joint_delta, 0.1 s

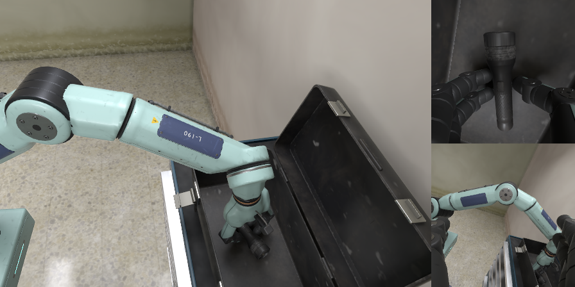R joints -8 -12 -18 109 17 114 -68, 367 -157 461, 0 98 -19, 95 6 31, 152, tips 0 -92 177, 15 90 178, -15 90 178. L joints -22 52 -22 67 -23 68 21, 751 137 31, 14 0 -99, -87 -49 -12, 27, tips 0 25 176, 15 -25 178, -15 -25 178. Torso joints 528. Camera 576 -213 794, 13 64 -76, 99 -10 8

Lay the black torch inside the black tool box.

R500500500499500500500500 L500500500499500501499520t500511500i500491500m500491500
